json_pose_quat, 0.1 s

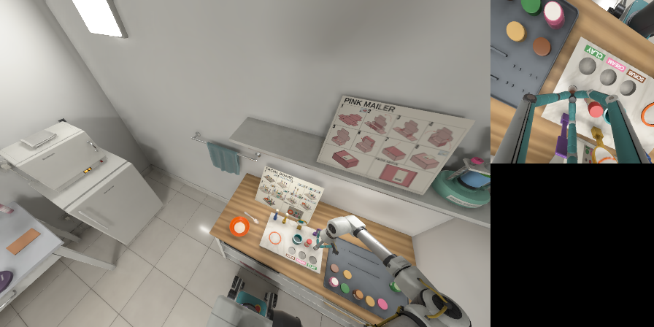R 491 -288 82, -2 -1 -100, 9 100 -1, 10, tips 0 -10 199, 9 6 200, -12 7 199. Base. Camera 54 19 1165, 62 25 -74, 36 -93 -1
{"arm": {"position": [0.491, -0.288, 0.082], "rotation": [0.010, -0.046, -0.999, 0.004], "gripper": 0.010, "thumb": [0.000, -0.010, 0.199], "index": [0.009, 0.006, 0.200], "middle": [-0.012, 0.007, 0.199]}, "base": [0.000, 0.000, 0.000]}

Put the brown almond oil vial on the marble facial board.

{"arm": {"position": [0.490, -0.289, 0.074], "rotation": [0.006, -0.045, -0.999, -0.001], "gripper": 0.000, "thumb": [0.000, 0.000, 0.196], "index": [-0.005, -0.002, 0.194], "middle": [0.003, -0.002, 0.193]}}
